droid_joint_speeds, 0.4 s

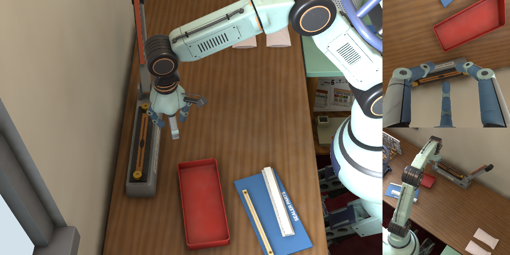R joints -15 18 78 -3 73 -31, 501 132 224, 0 0 -100, 68 73 0, 47, tips 0 -34 147, 26 15 147, -26 15 147. Torso joints 165. Base. Camera 287 1017 1317, 12 -62 -77, -99 -9 -8

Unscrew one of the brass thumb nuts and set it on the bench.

[0.03, 0.18, -0.19, 0.01, 0.03, 0.47, 0.83, 0.000, 0.022, -0.010, -0.034, -0.020, -0.014, 0.033, -0.020, -0.014, 0.000, 0.000, 0.000, 0.000]
